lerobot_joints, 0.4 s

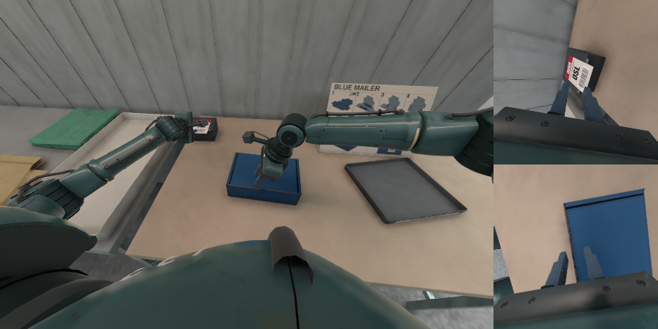R joints 93 18 -106 96 94 -56 -19, 436 43 123, 2 34 -94, 99 9 6, 30. L joints 40 49 -43 93 19 -52 -39, 642 346 142, 84 12 -53, -52 -7 -85, 25. Torso joints 412. Base. Head 11 47. Camera 107 15 539, 67 13 -73, 19 -98 0
{"right_j1.pos": 92.8, "right_j2.pos": 18.0, "right_j3.pos": -105.6, "right_j4.pos": 96.4, "right_j5.pos": 94.3, "right_j6.pos": -55.6, "right_j7.pos": -19.1, "right_grip.pos": 27, "left_j1.pos": 39.9, "left_j2.pos": 49.0, "left_j3.pos": -43.2, "left_j4.pos": 93.2, "left_j5.pos": 18.6, "left_j6.pos": -52.2, "left_j7.pos": -39.5, "left_grip.pos": 23, "t1.pos": 411.6, "forward.pos": 0.0, "left.pos": 0.0, "turn_left.pos": 0.0, "pan.pos": 11.1, "tilt.pos": 47.1}

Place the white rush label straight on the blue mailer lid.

{"right_j1.pos": 92.9, "right_j2.pos": 18.0, "right_j3.pos": -105.4, "right_j4.pos": 96.4, "right_j5.pos": 94.4, "right_j6.pos": -55.7, "right_j7.pos": -19.2, "right_grip.pos": 27, "left_j1.pos": 20.9, "left_j2.pos": 34.9, "left_j3.pos": -27.1, "left_j4.pos": 83.6, "left_j5.pos": -29.0, "left_j6.pos": -28.7, "left_j7.pos": -18.5, "left_grip.pos": 23, "t1.pos": 409.8, "forward.pos": 0.0, "left.pos": 0.1, "turn_left.pos": 0.0, "pan.pos": 10.9, "tilt.pos": 47.1}
